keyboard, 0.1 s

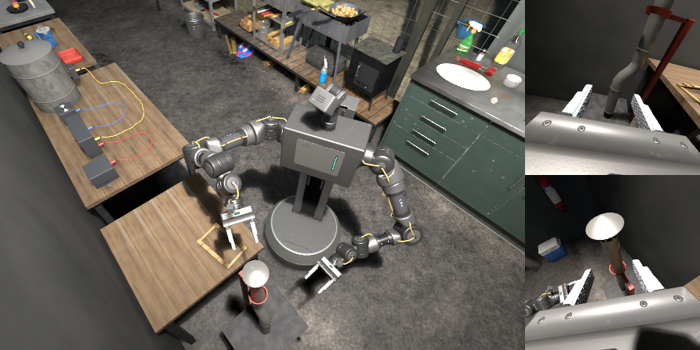R -59 932 402, 27 56 -78, -95 1 -32, 70. L 229 1297 366, -76 21 -62, -63 0 78, 70. Base. Camera 2109, 0 80 60, 100 0 0

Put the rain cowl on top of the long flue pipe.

esc
